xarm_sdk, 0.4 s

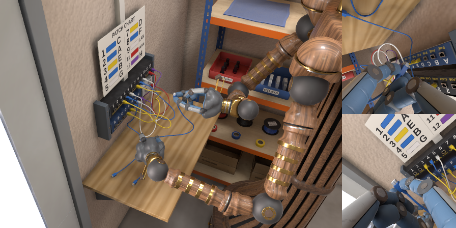R 536 249 453, 100 8 -4, -4 0 -100, 0, tips 0 21 146, 14 1 181, 0 -24 105, -14 1 181. L 661 311 209, 51 -77 -37, 69 63 -35, 0, tips 0 -34 117, 13 4 181, -1 7 149, -13 4 181. Base. Camera 266 1226 1254, 22 -72 -66, -94 -34 5
right.set_servo_cartesian([536.0, 249.4, 453.5, -92.3, 0.3, -85.6])
right.set_gripper_position(0)
right.move_thumb(0.0, 21.1, 146.3)
right.move_index(14.4, 0.7, 181.2)
right.move_middle(0.1, -24.1, 104.6)
right.move_ring(-13.6, 1.2, 181.0)
left.set_servo_cartesian([660.7, 310.9, 209.1, -137.4, 59.4, 170.6])
left.set_gripper_position(0)
left.move_thumb(0.0, -33.7, 116.6)
left.move_index(13.1, 3.9, 181.0)
left.move_middle(-0.5, 7.2, 148.6)
left.move_ring(-13.5, 3.8, 181.2)
base.move(0.0, 0.0, 0.0)

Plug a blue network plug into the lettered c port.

right.set_servo_cartesian([535.9, 249.3, 453.5, -92.2, 0.3, -85.6])
right.move_thumb(0.0, 25.7, 140.8)
right.move_index(2.7, 0.3, 175.1)
right.move_middle(0.1, -25.7, 111.4)
right.move_ring(-0.3, 1.1, 174.1)
left.set_servo_cartesian([686.5, 304.5, 212.9, -144.3, 75.8, 167.4])
left.move_thumb(0.0, -34.6, 122.1)
left.move_index(3.4, 3.7, 175.9)
left.move_middle(-0.2, 16.7, 139.8)
left.move_ring(-3.8, 3.4, 176.3)
base.move(0.2, 0.0, 0.0)
